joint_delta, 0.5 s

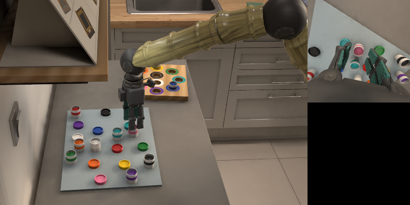R joints 141 -9 -35 97 33 -58 -44, 735 -437 937, 0 0 -100, 0 100 0, 50. Torso joints 469. Camera 1083 715 1833, -28 -78 -56, -95 32 3

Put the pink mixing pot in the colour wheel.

R492505507505503516498500
